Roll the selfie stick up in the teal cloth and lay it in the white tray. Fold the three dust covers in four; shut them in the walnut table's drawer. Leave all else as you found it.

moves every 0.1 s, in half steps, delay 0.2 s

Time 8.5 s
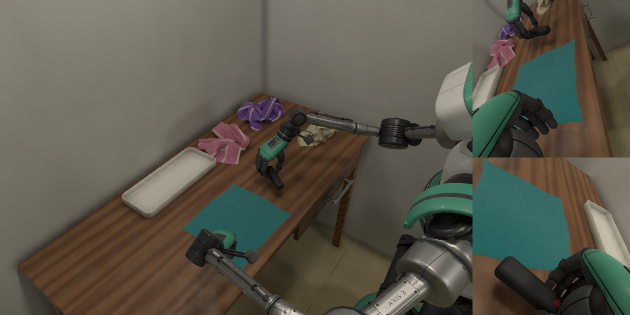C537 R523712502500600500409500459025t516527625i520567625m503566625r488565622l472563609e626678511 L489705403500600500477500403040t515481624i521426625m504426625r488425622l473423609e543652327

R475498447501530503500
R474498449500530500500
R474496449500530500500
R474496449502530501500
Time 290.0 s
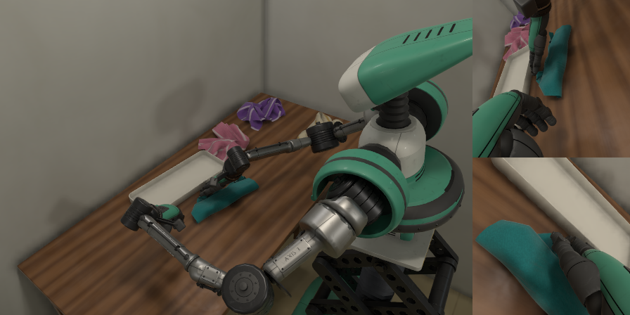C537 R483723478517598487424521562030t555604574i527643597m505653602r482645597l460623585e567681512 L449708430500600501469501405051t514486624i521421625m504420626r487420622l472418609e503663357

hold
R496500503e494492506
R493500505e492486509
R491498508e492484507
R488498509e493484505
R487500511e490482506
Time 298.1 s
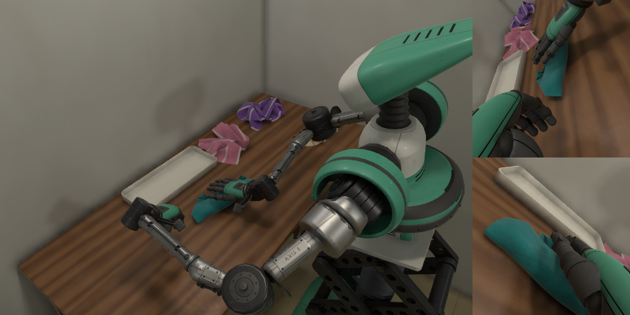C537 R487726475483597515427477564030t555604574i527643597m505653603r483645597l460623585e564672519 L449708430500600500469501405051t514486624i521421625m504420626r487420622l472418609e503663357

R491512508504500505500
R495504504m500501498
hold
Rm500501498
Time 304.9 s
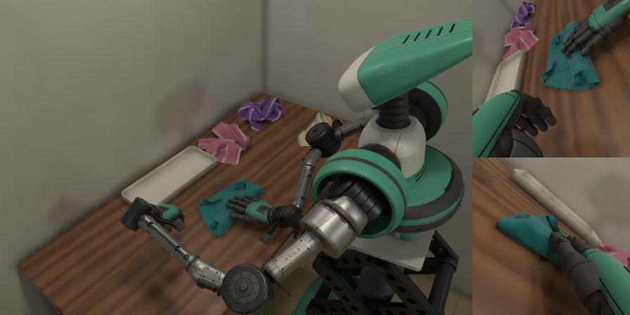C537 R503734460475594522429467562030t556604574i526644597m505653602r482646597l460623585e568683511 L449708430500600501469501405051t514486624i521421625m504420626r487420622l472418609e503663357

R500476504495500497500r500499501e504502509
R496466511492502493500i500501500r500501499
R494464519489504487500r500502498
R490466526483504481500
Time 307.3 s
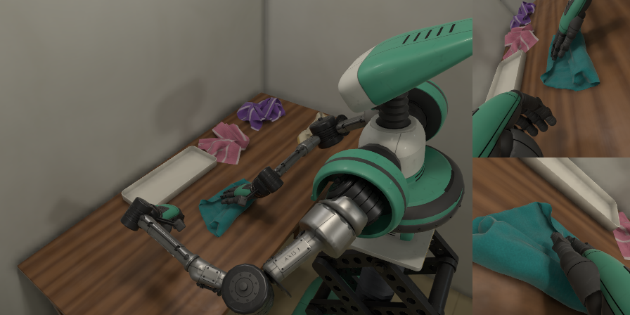C537 R500729470503600496428505569030t555604574i527644597m505653602r483645598l460622585e572682521 L449708430500600501469501405051t514486624i521421625m504420626r487420622l472418609e503663357

R500498500
Rm500498502
hold
hold
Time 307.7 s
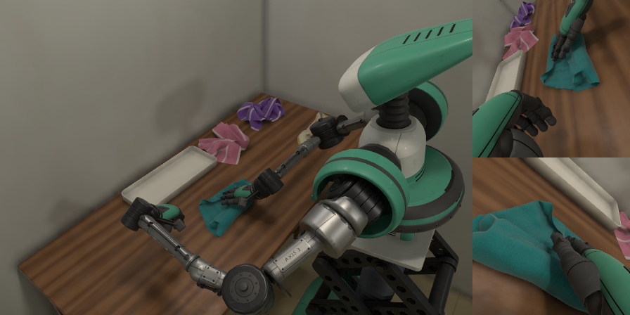C537 R500729470503600496428505569030t555604574i527644597m504654601r483645598l460622585e572682520 L449708430500600501469501405051t514486624i521421625m504420626r487420622l472418609e503663357

hold
Rm500500501
hold
R498502503501498498500
R493504508
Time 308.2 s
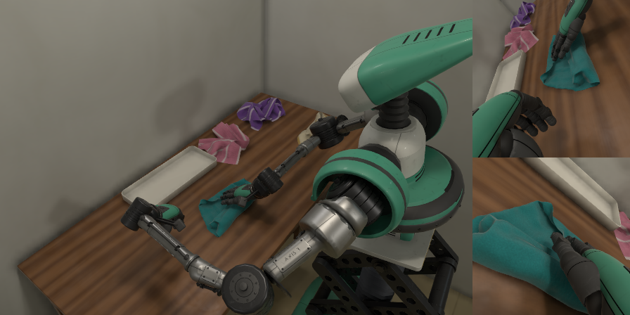C537 R500729471503600496428505569030t555604574i527644597m504654601r483645598l460622585e572682520 L449708430500600501469501405051t514486624i521421625m504420626r487420622l472418609e503663357

R490502510
R488502514498500499500
R485502514m500498502
R484502516
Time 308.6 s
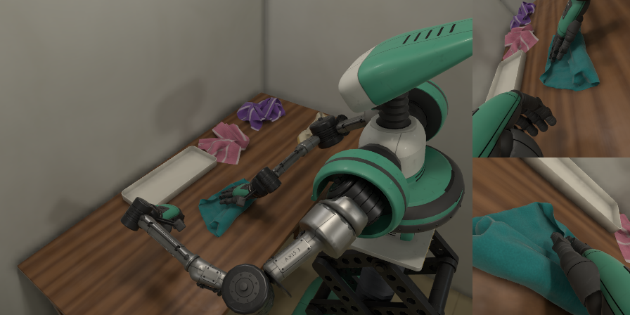C537 R498729472504600497427505568030t555604574i527644597m504655601r483645598l460622585e572682521 L449708430500600501469501405051t514486624i521421625m504420626r487420622l472418609e503663357

R484502516m500497502
R484502516m500497502
R485502514
R485502514m500498503
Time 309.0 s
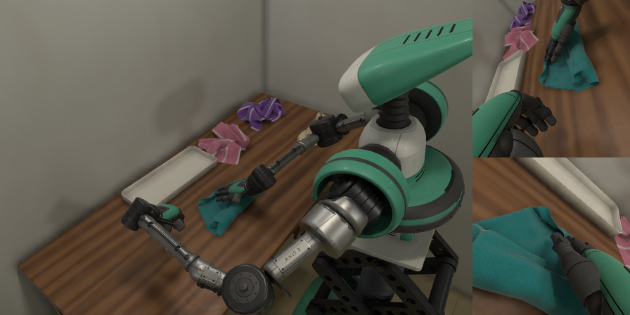C537 R495729476503600497427504568030t555604574i527644597m504654601r483645598l460622585e572681521 L449708430500600501469501405051t514486624i521421625m504420626r487420622l472418609e503663357

R485502514m500497503
R485502514m500498503
R485502514
R484502516
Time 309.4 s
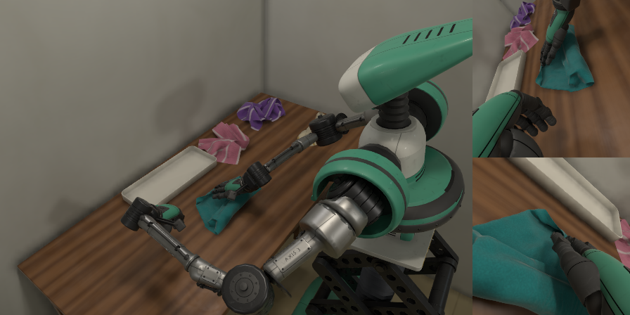C537 R492729479503600497427504568029t555604574i527644597m504653602r483645598l460622585e571680522 L449708430500600501469501405051t514486624i521421625m504420626r487420622l472418609e503663357

R486502513
R491502508
R495502504
hold
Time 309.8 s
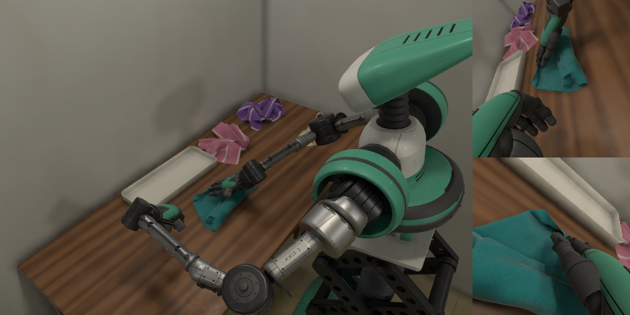C537 R489729481503600497427504568030t555604574i527644597m504653601r483645598l460622585e571679522 L449708430500600501469501405051t514486624i521421625m504420626r487420622l472418609e503663357

Rm501498503
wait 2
R500492500
R498480499e494486506
R495464497500496500500m500499501
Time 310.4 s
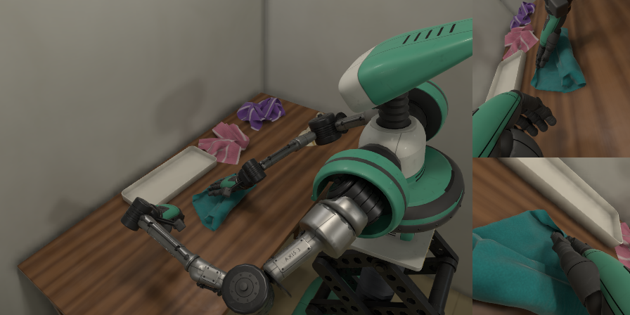C537 R488729482503600497427504568030t555604574i527644597m504654602r483645598l460622585e571679522 L449708430500600501469501405051t514486624i521421625m504420626r487420622l472418609e503663357

R493452492502492501500m499501498
R491448488501490503500
R487448486503490504500m500502498
R486454488503492504500m500501499
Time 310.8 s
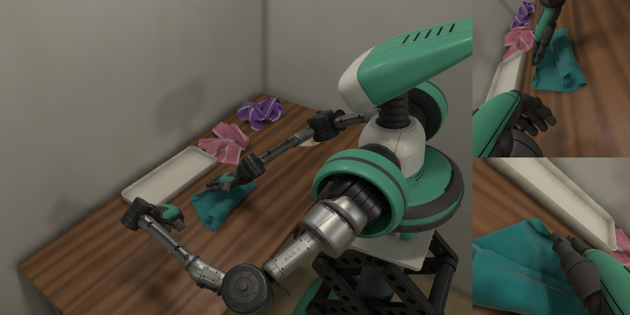C537 R487722481503600498425504566029t555604574i527644597m505652604r483645598l460622585e569676523 L449708430500600500469501405051t514486624i521421625m504420626r487420622l472418609e503663357

R490464490503492502500
R494478494
R497488496
R500496500499500502500
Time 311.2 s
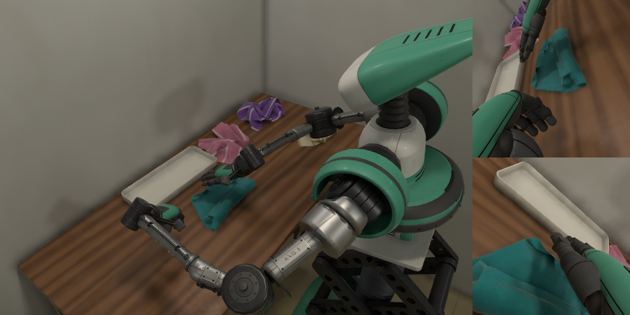C537 R484713479501600500421501561030t555604574i527644597m504653602r483645598l460622585e566672522 L449708430500600501469501405051t514486624i521421625m504420626r487420622l472418609e503663357

hold
hold
hold
Rt504498501i499498501
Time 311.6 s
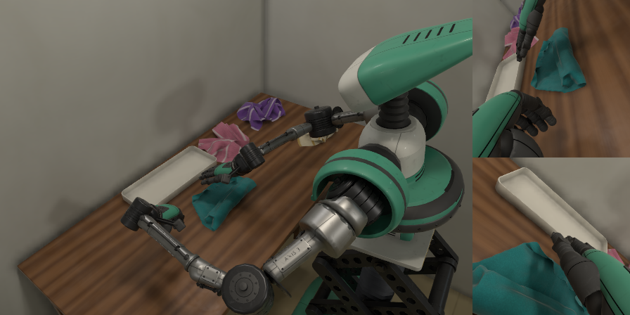C537 R484711478500600500420500560030t555604574i527644597m504653602r483645598l460622585e566672522 L449708430500600501469501405051t514486624i521421625m504420626r487420622l472418609e503663357

Rt519481511i498490510m500494506r500498502
Rt522452530i496480518m500479516r502489510l502497504
Rt500425543i496473521m500470519r503480516l505492509
Rt456410540i496474517m500462516r504474518l509484515
Rt441429521i498481509m500473508r503480511l509485513
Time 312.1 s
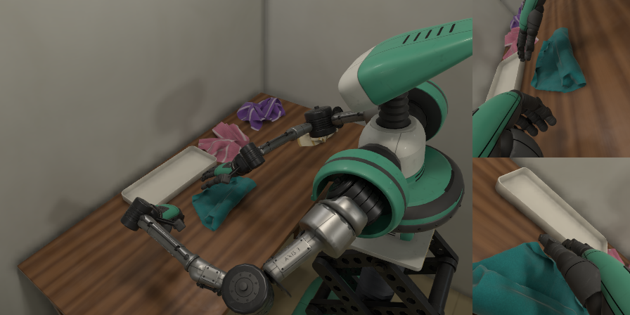C537 R484711478500600500420500560039t573586586i525634607m504645609r483641601l461622586e566672522 L449708430500600501469501405051t514486624i521421625m504420626r487420622l472418609e503663357

Rt459460505i499490504r502483508l506490507
Rt483481497r501489504l503496503
Rt491492498
hold
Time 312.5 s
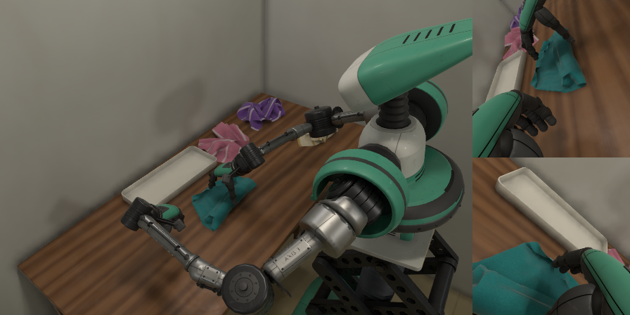C537 R484711478500600500420500560096t524495625i521607623m504608625r487614619l471605601e566672522 L449708430500600501469501405051t514486624i521421625m504420626r487420622l472418609e503663357

hold
R501500498t499505501i500490501m499494500r500494500l500496502
R501502498t500511501i500484501m499488500r500489500l500492504
R502504497500498500500t500516501i500485501m500488500r500488500
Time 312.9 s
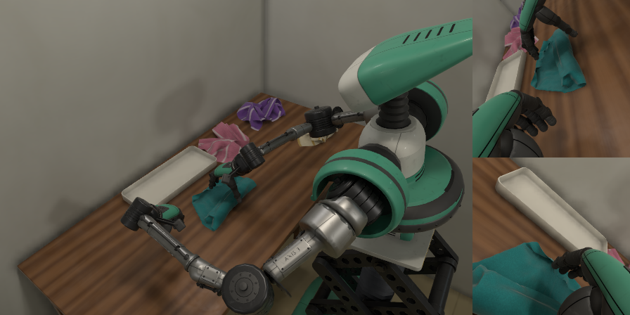C537 R484711478500600500420500560096t515488623i521606624m505607625r488607622l472604602e566672522 L449708430500600501469501405051t514486624i521421625m504420626r487420622l472418609e503663357

R502504497t500513500i500487500m500488500r500488500l501495502
R502506497t500512500i500487500m500488500r500488500l501494503
R502506497t500513500i500489500m500488500r500488500l500490503
R503508495t500511500i500495500m500488500r500488500l500488502
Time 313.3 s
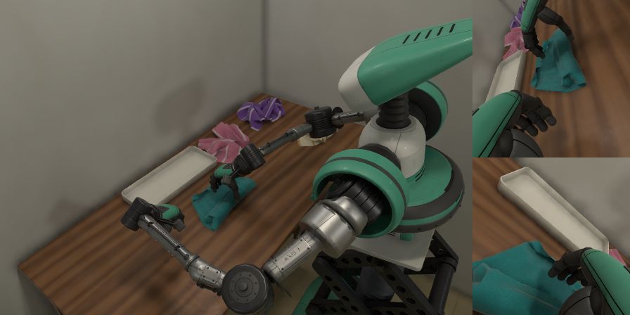C537 R484712478500600500420500560072t515503624i521588625m504593625r488593622l472596606e566672522 L449708430500600501469501405051t514486624i521421625m504420626r487420622l472418609e503663357

R503508495500498500500t500504500i500497500m500495500r500495500l500492501
R502508497t500502500m500495500r500495500l500495500
R504506497m500499500l500495500
R504506497t500508499i500495499m500498499
